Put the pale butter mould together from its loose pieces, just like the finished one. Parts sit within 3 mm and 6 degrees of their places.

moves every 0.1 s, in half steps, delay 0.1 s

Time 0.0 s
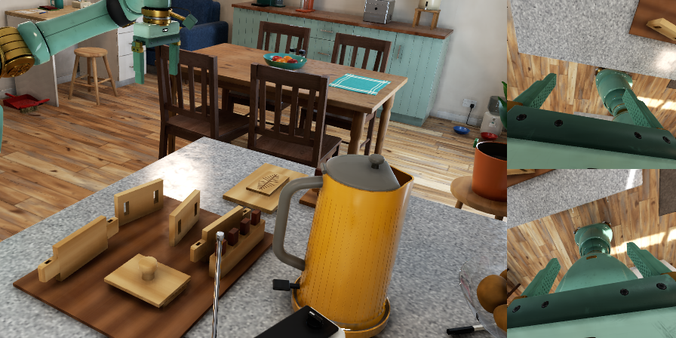C524 R372562465499600500447500415110e327526412 L448578545500600500448500414110e414548603

hold
R498494500 L498494500
R496482501e491480506 L496482501e494480501
R496468503e485462509 L496466501e490462502
R496454503500500498500e484450511 L496452503500500498500e488448500
R496448503e484446513 L496448503e489444498
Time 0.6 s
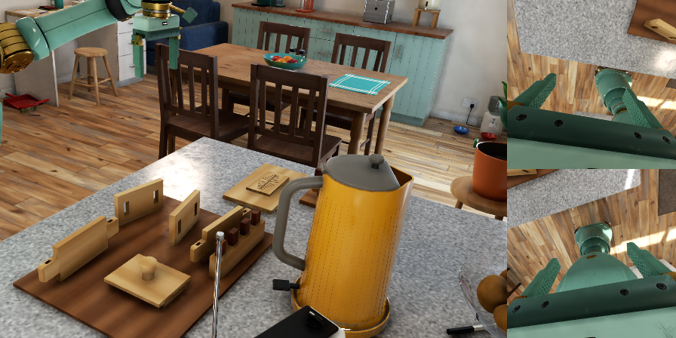C524 R372558466499600500447500415110e326522413 L448573545500600500448500414110e413544603

R498450500e486448513 L498450500e491446497
R500456500e490452510 L500456500e491450497
R500458500e491456508 L500458500e494452499
R500456500e491454508 L500456500e493452497
R500454500e492452510 L500454500e493450497
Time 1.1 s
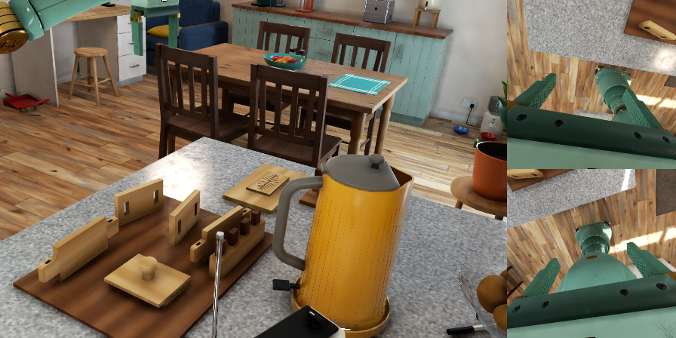C524 R372545466499600500447500415110e322508416 L448561545501600500448500414110e410530602

R500456500e492452510 L500456500e493450497
R500460500e493456507 L500460498e494454499
R500458498e493456507 L500458498e495454497
R500462498e495458505 L500462500e496456499
R500472500e496464503 L500472500e496462501
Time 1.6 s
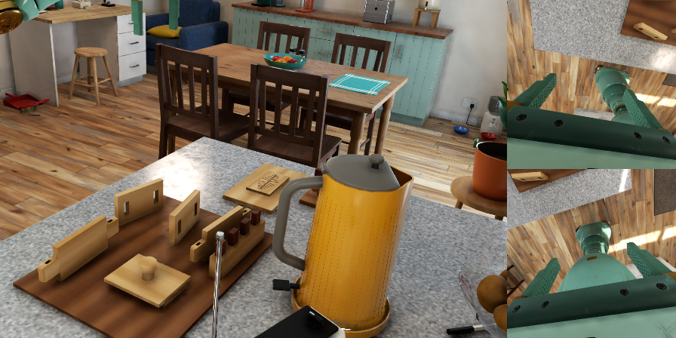C524 R372534466500600500447500415110e320496418 L448550545501600500448500414110e409517602

R500488500e500480500 Le498478500
L500498500
hold
hold
hold
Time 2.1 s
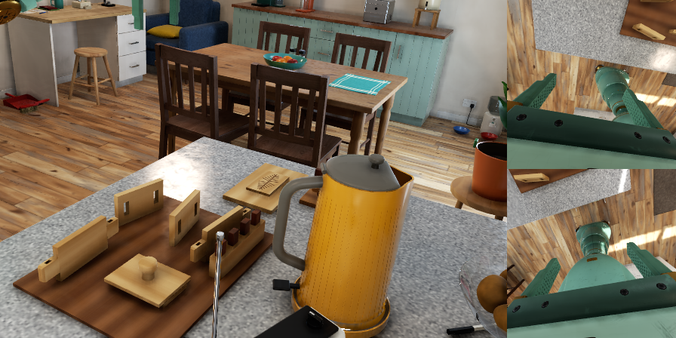C524 R372532465499600500447500415110e320492418 L448548545501600500448500414110e408512602

L503510506500508500494
L510526512500516502479
R500498500500500502500 L518548519500528502500
L525566528500538500479
L531586535498550500500
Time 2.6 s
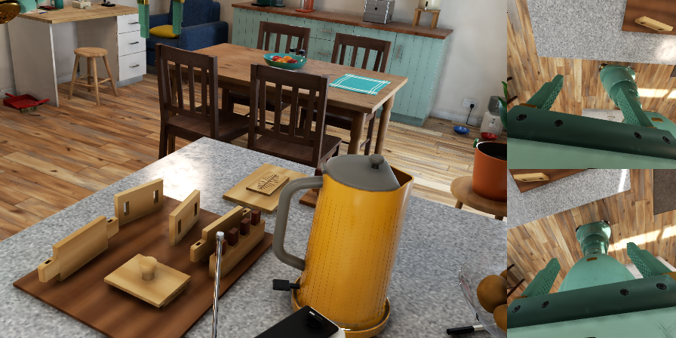C524 R372531465499600500447500415110e320492418 L451555548500600500436500423074e409516603

L536600542498558500478
L539608546500562498500
R500500500 L538604544500562498485
L534596541500556498500
L529582535500548498494
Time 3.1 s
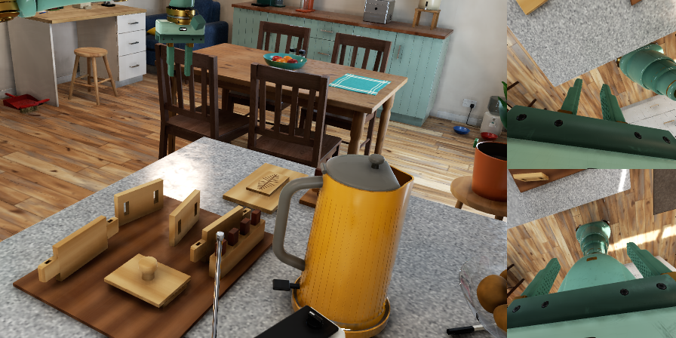C524 R372531465499600500447500415110e320492418 L461584560499600500404499470031e410535610

L521558525500536498500
L515538516500524498497
L508524509500514498500
L505514505500508500500
L503506504500504500500
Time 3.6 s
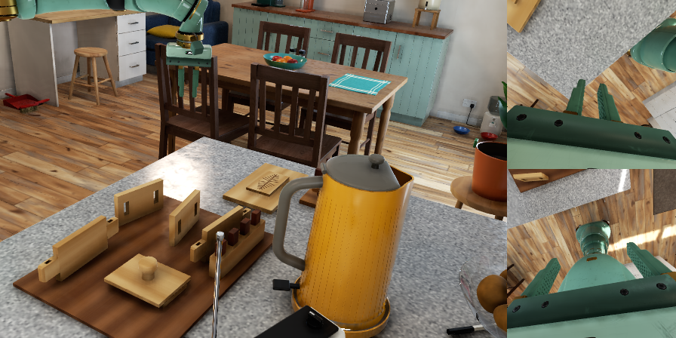C524 R372531465499600500447500415110e320492418 L465594564500600500400500491022e410539610

hold
hold
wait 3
L498496500
hold
hold
